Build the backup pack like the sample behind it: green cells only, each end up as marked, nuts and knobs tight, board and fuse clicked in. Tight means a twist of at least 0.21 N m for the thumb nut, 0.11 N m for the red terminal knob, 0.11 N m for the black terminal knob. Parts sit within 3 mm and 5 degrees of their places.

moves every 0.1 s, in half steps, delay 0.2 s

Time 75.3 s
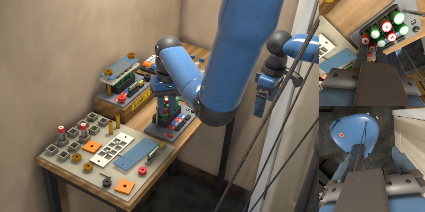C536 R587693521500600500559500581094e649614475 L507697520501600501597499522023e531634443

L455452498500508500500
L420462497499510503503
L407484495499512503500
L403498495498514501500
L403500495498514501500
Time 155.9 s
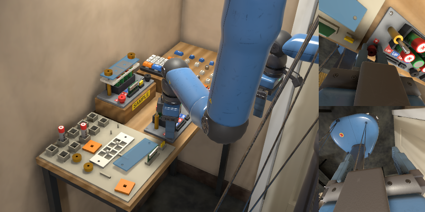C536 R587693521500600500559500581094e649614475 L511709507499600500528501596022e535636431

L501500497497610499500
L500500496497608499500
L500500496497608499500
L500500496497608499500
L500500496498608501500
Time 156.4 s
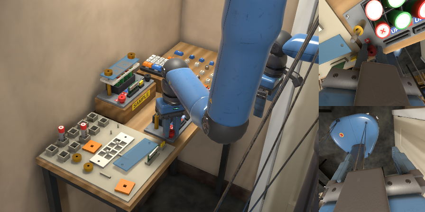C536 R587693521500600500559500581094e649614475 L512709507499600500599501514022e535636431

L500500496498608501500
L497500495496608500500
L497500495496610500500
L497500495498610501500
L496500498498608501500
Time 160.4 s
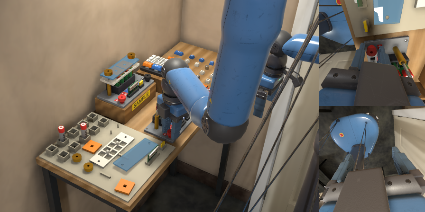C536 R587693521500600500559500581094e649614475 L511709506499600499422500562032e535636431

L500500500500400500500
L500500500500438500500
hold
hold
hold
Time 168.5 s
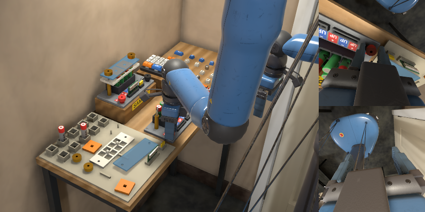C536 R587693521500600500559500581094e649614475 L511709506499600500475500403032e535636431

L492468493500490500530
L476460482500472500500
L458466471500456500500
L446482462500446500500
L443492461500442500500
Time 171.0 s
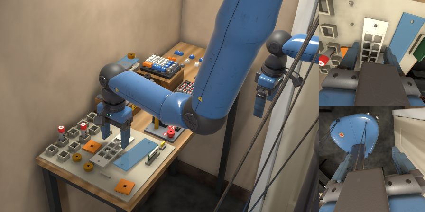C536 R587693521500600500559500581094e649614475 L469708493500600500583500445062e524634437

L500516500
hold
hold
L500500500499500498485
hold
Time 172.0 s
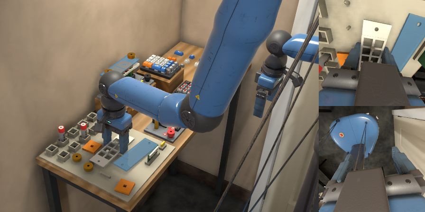C536 R587693521500600500559500581094e649614475 L469713493500600500583499445052e523634438

L500500500
hold
hold
L500488500
L500472500
L500452500
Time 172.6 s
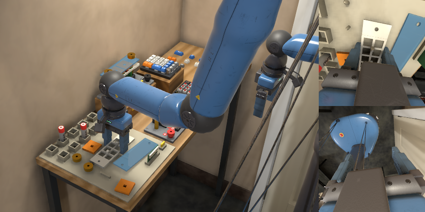C536 R587693521500600500559500581094e649614475 L469712493500600500583500445052e523634438

L502434503
L512422514
L528418525
L545434543500498500500
L558458557
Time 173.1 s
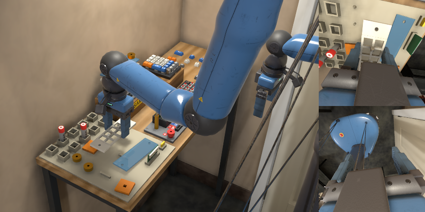C536 R587693521500600500559500581094e649614475 L472693496500600500583500445052e525634437

L567480565
L572492570499498498500
L572498570
L572502570
L572500570
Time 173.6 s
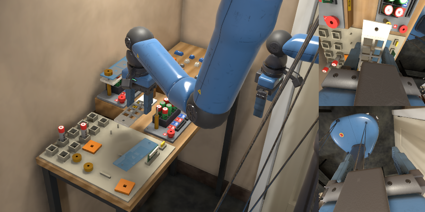C536 R587693521500600500559500581094e649614475 L488687512500600499584500446052e527634442

L570500566
L562500561502498499500
L553500553
L537498537
L524498521
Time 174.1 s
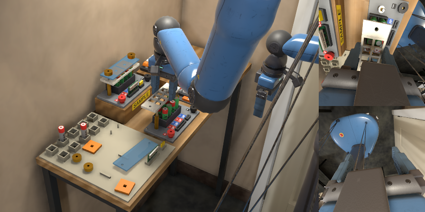C536 R587693521500600500559500581094e649614475 L508688531500600500585500447052e529630454

L510500510
hold
hold
hold
hold
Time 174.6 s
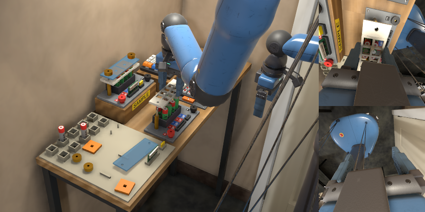C536 R587693521500600500559500581094e649614475 L511688534500600500585500447052e530630457

L499506498
L499514498
L499516498
L500514500
L500514500
L500516500
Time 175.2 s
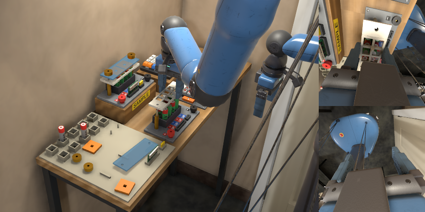C536 R587693521500600500559500581094e649614475 L511690534500600500585499447052e530630456

L502518499
L500520500
L500518500
L500514500
L502514499
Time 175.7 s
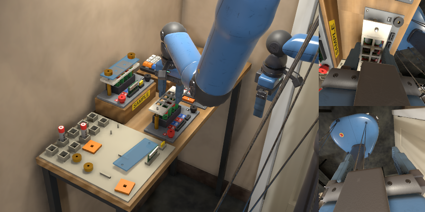C536 R587693521500600500559500581094e649614475 L511696534500600500585499447052e529629457

L500512500
L500508500
hold
hold
L500500500500500500510
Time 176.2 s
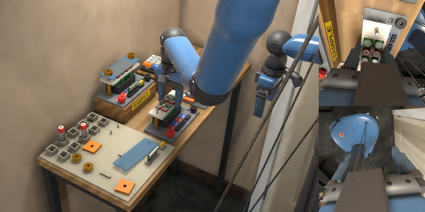C536 R587693521500600500559500581094e649614475 L511699534500600500585500447052e529629457

L500500500500500500508
hold
hold
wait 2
L500492500
L500480500
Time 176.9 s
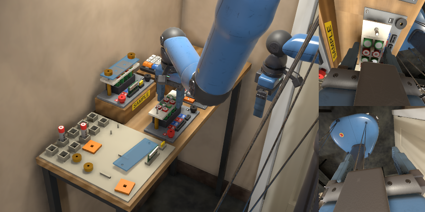C536 R587693521500600500559500581094e649614475 L511699534500600500585500447060e529629457

L492468493500492500492
L476458482500478500500
L454460468500464500500
L436472456500452500500
L427486449499444498500
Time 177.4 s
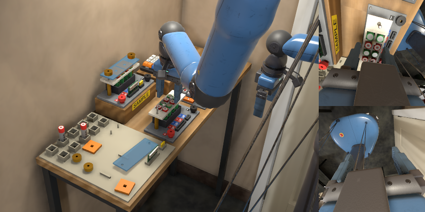C536 R587693521500600500559500581094e649614475 L508691532500600500590500457052e528631454

L429496453500442500500
L436500456498442501500
L440500458498442501500
L441498460498444501500
L441500460498442501500
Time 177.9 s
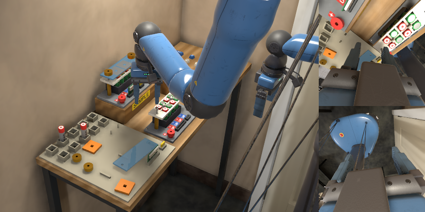C536 R587693521500600500559500581094e649614475 L489688519501600500599499510052e525632447

L440500458500442500500
L439500457500444500500
L435500454499444503500
L429502453499442503500
L426510450500446500500
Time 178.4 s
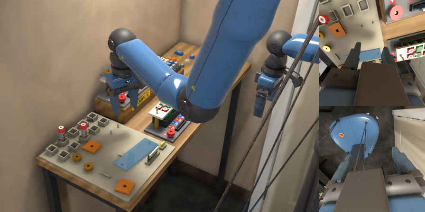C536 R587693521500600500559500581094e649614475 L472688507501600500579499561052e520632444

L425524449500454500500
L436542456498468501500
L458558471498486501500
L478556485
L492542493
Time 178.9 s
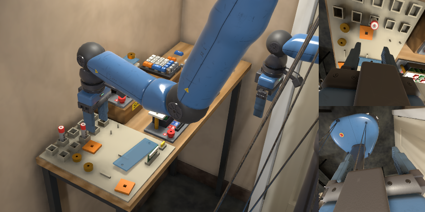C536 R587693521500600500559500581094e649614475 L453696494501600500547500588052e513631443

L499522498
L500508500
hold
hold
hold
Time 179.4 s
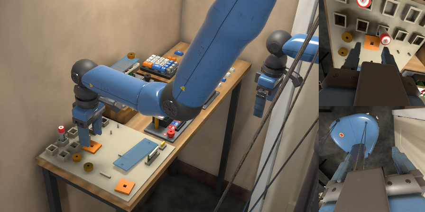C536 R587693521500600500559500581094e649614475 L451704493500600500547500588052e512630444

L500506500
L501512502
L501518502
L500524500
L500524500
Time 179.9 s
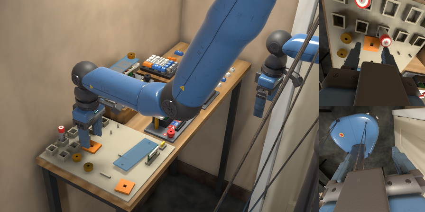C536 R587693521500600500559500581094e649614475 L451706493500600500548500588052e512630444

L500522500
L502520499
L500516500
hold
hold
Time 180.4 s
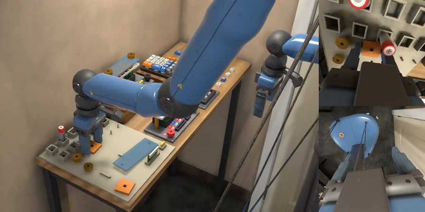C536 R587693521500600500559500581094e649614475 L451712493500600500548500588052e510629445

L500500500500500500486
hold
hold
L500498500
hold
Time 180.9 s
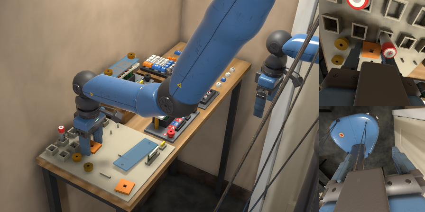C536 R587693521500600500559500581094e649614475 L451713493500600500548500588052e510629445

hold
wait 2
L500488500
L503474501500502500500
L515458510500514500500
L531448522500528500500
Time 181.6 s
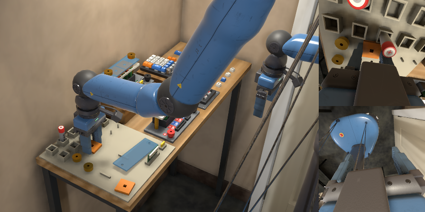C536 R587693521500600500559500581094e649614475 L451711493500600500548500588042e511630445

L550448536500540500500
L566458543500548500500
L568468547500554500500
L564476544499554498500
L559478543499554498500
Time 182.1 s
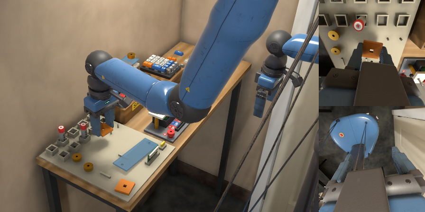C536 R587693521500600500559500581094e649614475 L461699500499600500571501570042e517632444

L558480541500554500500
L558480541502554499500
L557480539501554497500
L558480541500554500500
L559478543500554500500
